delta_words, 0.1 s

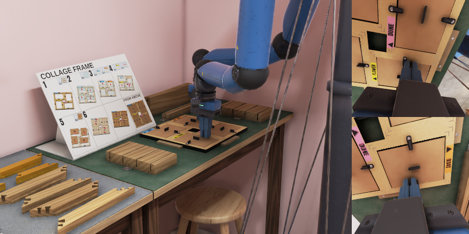R 95 585 1875, 0 100 0, -80 0 60, 6. L 98 585 1674, 0 100 0, 80 0 -60, 6. Base. Camera 614, 0 30 95, 100 1 0

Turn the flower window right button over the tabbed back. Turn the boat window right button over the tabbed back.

R up 10 tipaway 0 open 2 L left 1 up 10 tipaway 0 open 2 B500500500
